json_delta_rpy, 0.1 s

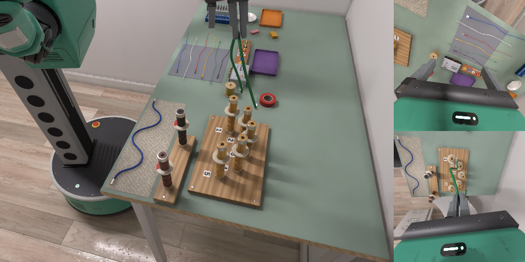R 610 -416 1220, 15 -1 -99, 99 -4 15, 5. L 578 -9 1049, 0 0 -100, 0 100 0, 110. Base. Camera 524 -908 1498, 0 65 -76, 100 -1 -1

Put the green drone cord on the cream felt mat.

{"right": {"position": {"x": -23.1, "y": -2.1, "z": 2.8}, "rotation": {"roll": 0.2, "pitch": 0.8, "yaw": -0.6}, "grip": 0.00}}
